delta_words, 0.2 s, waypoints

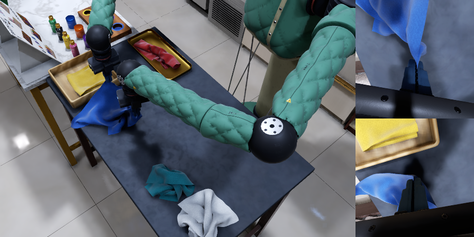R -278 982 906, 0 100 0, 82 0 57, 2. L -152 981 735, -1 100 0, 95 1 30, 2. Base. Camera 1104, 0 81 58, 100 0 0

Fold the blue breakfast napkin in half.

R right 17 up 38 ccw 1 close 1 L right 23 up 37 near 9 ccw 5 close 2 B500500500
